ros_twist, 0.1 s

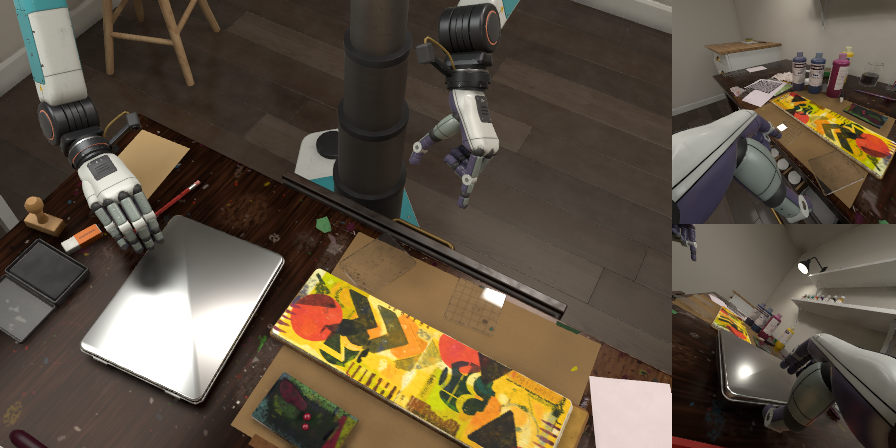R 275 -436 54, 55 25 -80, 75 28 60, 57, tips 15 12 122, 21 83 123, 4 83 123, -12 84 119, -28 85 106. L 329 6 122, 21 -53 -82, -92 -40 2, 58, tips 15 5 122, 16 -99 120, 6 -37 87, -8 -31 78, -19 -32 70. Camera 910 -291 896, -57 13 -81, 23 97 0

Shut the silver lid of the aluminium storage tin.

right_twist: {linear: {x: -0.017, y: -0.027, z: 0.110}, angular: {x: 0.00, y: 0.00, z: 0.00}}
right_gripper: {position: 0.062}
right_thumb: {thumb_x: 0.000, thumb_y: 0.010, thumb_z: 0.000}
right_index: {index_x: 0.000, index_y: -0.020, index_z: 0.000}
right_middle: {middle_x: 0.000, middle_y: -0.020, middle_z: 0.000}
right_ring: {ring_x: 0.000, ring_y: -0.010, ring_z: 0.000}
right_little: {little_x: 0.000, little_y: -0.010, little_z: 0.010}
left_twist: {linear: {x: 0.000, y: 0.000, z: 0.000}, angular: {x: 0.00, y: 0.00, z: 0.00}}
left_gripper: {position: 0.058}
left_thumb: {thumb_x: 0.000, thumb_y: 0.000, thumb_z: 0.000}
left_index: {index_x: 0.000, index_y: 0.000, index_z: 0.000}
left_middle: {middle_x: 0.000, middle_y: 0.000, middle_z: 0.000}
left_ring: {ring_x: 0.000, ring_y: 0.000, ring_z: 0.000}
left_little: {little_x: 0.000, little_y: 0.000, little_z: 0.000}
